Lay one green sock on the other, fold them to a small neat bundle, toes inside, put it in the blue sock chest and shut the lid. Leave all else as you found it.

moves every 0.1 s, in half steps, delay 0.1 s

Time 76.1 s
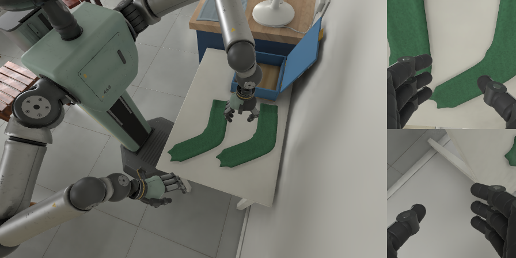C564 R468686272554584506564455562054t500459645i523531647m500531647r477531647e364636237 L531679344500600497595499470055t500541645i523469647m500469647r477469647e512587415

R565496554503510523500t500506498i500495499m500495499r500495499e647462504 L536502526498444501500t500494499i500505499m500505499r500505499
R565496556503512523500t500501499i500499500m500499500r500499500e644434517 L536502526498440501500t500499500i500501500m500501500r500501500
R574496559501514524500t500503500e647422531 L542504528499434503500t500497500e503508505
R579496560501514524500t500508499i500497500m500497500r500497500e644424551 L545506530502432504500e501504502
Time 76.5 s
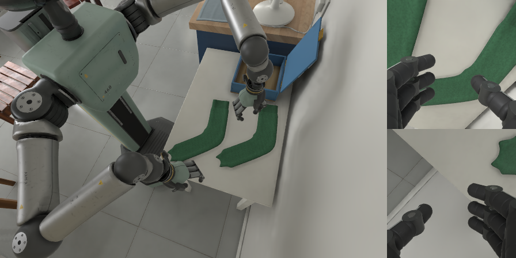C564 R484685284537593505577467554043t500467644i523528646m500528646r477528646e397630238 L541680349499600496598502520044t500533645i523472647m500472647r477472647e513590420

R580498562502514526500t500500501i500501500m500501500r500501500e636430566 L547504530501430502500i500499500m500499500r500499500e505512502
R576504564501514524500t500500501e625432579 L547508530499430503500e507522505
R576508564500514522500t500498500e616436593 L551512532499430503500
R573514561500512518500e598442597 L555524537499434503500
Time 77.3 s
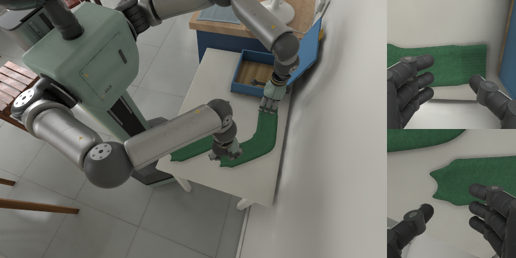C564 R518692309506600502593494537042t500469645i523529646m500529646r477529646e447603275 L567691364498600495534506594042t500531645i523471647m500471647r477471647e516600420

R517508516500502500500e517506532 L518514513
hold
hold
hold
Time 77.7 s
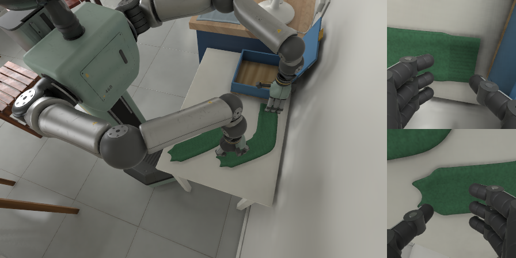C564 R522694312504600501594495535042t500469645i523529646m500529646r477529646e453603285 L571694367499600494522506597042t500531645i523471647m500471647r477471647e517605419

hold
hold
R497498499
L494496501
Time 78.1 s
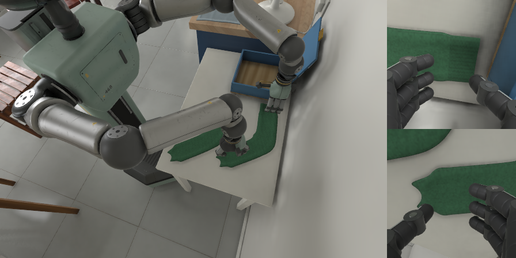C564 R522694313505600501594495535042t500469645i523529646m500529646r477529646e453603285 L571695367499600494523506597042t500531645i523471647m500471647r477471647e517605419

hold
hold
hold
R495518496 L496520497
R495538494 L495540496
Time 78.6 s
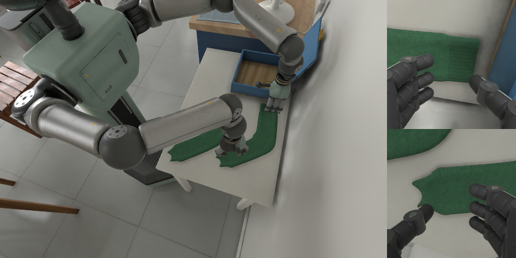C564 R522694312505600501594495535042t500469645i523529646m500529646r477529646e453603285 L571694367499600494523506597042t500531645i523471647m500471647r477471647e517605420

R494546492 L495546496
R495540494 L495538496
R495534496 L495538503
R497528499 L496532502500500500500t500501500
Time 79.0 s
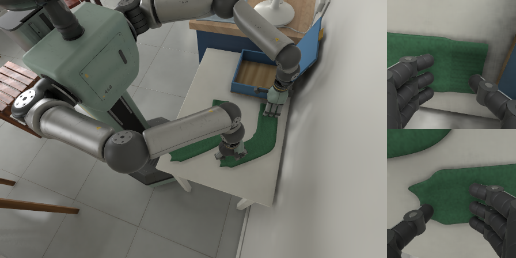C564 R521703311505600502594495535042t500469645i523529646m500529646r477529646e453608284 L571703366499600495523505597042t500530645i523471647m500471647r477471647e518610418

R496516502 L498516501
hold
Rt500500501 L498512501
Lt500502501
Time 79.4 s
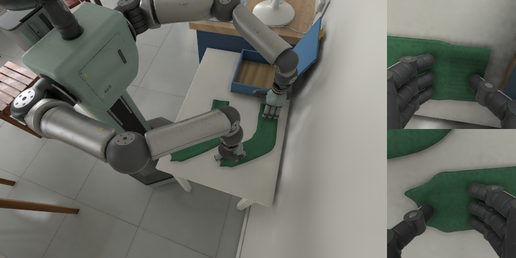C564 R521706311505600501594495535042t500470644i523529646m500529646r477529646e453611284 L571706366500600496522504597041t500529644i523471647m500471647r477471647e518612416

Rt500500501i500499500m500499500r500499500 Lt500500501i500502500m500502500r500502500
R501502502t500504500i500495500m500495500r500495500 L497508499t500497501i500505500m500505500r500505500
R504502503 L495504496t500496501
R504502503t500504500i500495500m500495500r500495500 L495504494i500506500m500506500r500506500
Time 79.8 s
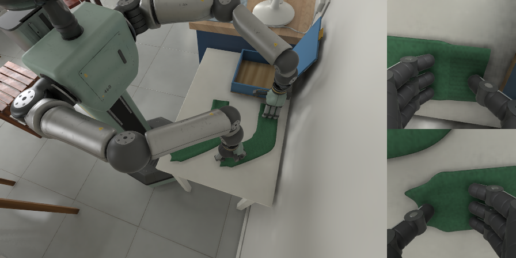C564 R521706311505600501594495535040t500470645i523528646m500528646r477528646e454611284 L571706366499600496522504597039t500529644i523472647m500472647r477472647e518612416

R504502503t500504500i500495500m500495500r500495500 L495504494t500495500i500506500m500506500r500506500
R504502503t500504500i500495500m500495500r500495500 L494504492t500495500i500506500m500506500r500506500
R504502503t500504500i500495500m500495500r500495500 L494504492t500495500i500506500m500506500r500506500
R504502503t500504500i500495500m500495500r500495500 L494504492t500495500i500506500m500506500r500506500
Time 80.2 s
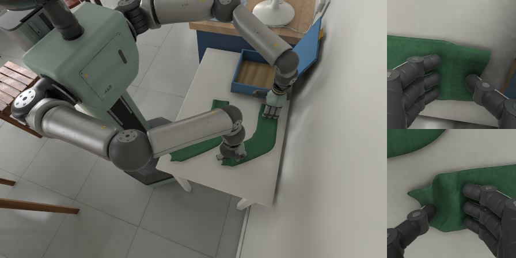C564 R523706311505600501594495535030t500474644i523522646m500522646r477521646e454611286 L571706365499600496523504597029t500525645i523479647m500479647r477479647e518612416

Rt500504500i500495500m500495500r500495500 L495504494t500495500i500506500m500506500r500506500
R501500502i500495500m500495500r500495500 L495504494i500506500m500506500r500506500
R504500503t500498501i500495500m500495500r500495500 L494504492t500496501i500506500m500506500r500506500
R504502503i500495500m500495500r500495500 L495504491t500496501i500506500m500506500r500506500
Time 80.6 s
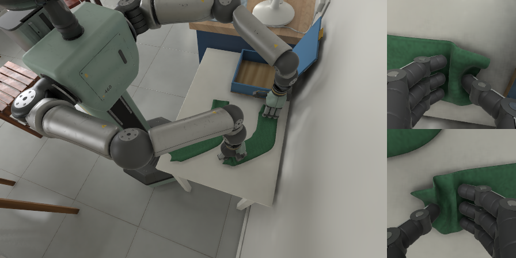C564 R524706312505600501594495535021t500478644i523516647m500516647r477516647e455611287 L570706364499600495523505597017t500520644i523486647m500486647r477486647e518612415

R504502503i500495500m500495500r500495500 L495504494t500496500i500506499m500506499r500506499
Ri500495500m500495500r500495500 L495504494t500495500i500506499m500506499r500506499
R504502503i500495500m500495500r500495500 L495504494t500495500i500506500m500506500r500506500
R504502503i500495500m500495500r500495500 L494504492i500505500m500505500r500505500
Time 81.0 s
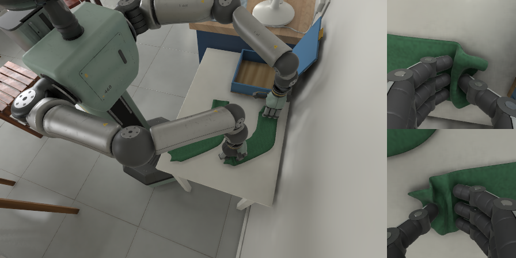C564 R525706312505600501594495535018t500475645i523510647m500511647r477510647e455611288 L570706363499600495523505597007t500517645i523493647m500492647r477492647e517612414

Ri500495500m500495500r500495500 L495504494t500496500i500505500m500506500r500505500
R500502500i500495500m500495500r500495500 L495504496t500496501i500504500r500505500
Ri500495500m500494500r500494500 Lt500497499i500502499m500503499r500502499
Rt500502499i500499499m500499499r500499499 Lt500492497i500504498m500506497r500504498
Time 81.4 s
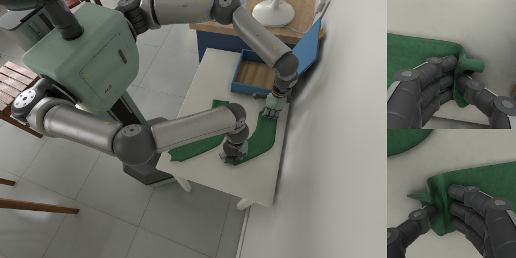C564 R526706313505600501594495535013t500475645i523505647m500505647r477505647e456611289 L570706362499600495523505597001t500514645i523498647m500496648r477497647e517612413

Rt500506499i500498499m500498499r500498499 Lt500489496i500505498m500508497r500505498
Rt500510498i500497498m500497498r500497498 Lm500508497
Rt500510497i500496498m500496498r500496498 Lt500490496
Rt500507498 Lr500502499
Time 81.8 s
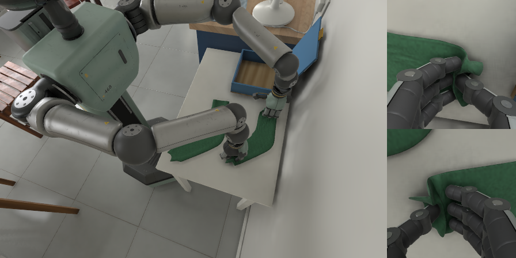C564 R526706313505600501594495535006t500479644i523502646m500502646r477502646e456611289 L570706362499600495523505597000t500513645i523502645m500495648r477501646e517612413

Ri500497499m500497499r500497499
Rt500504499i500498500
R496492500 L493496499
R489466501m500496499 L487470500
R479440502t500504499i500499500r500498500 L476442501
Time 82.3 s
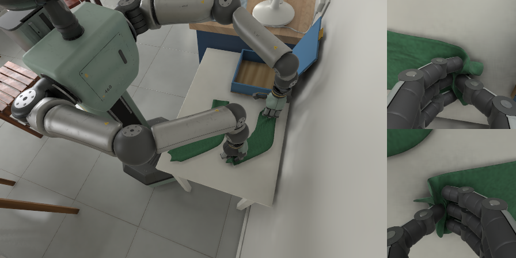C564 R526706313505600501594495535001t500483643i523498645m500502646r477499645e456611289 L570706361499600495523505597000t500513645i523503645m500495648r477502645e517612414

R466424504e482444478 L463424503502500499500
R455422505t500504499i500499500m500495498e475432477 L454422506504498500500e492440520
R448420505500498500500t500505499i500499500e469430476 L447420507506498499500e489434517
R444424505r500499500e466430477 L442420506506500499500e483432516
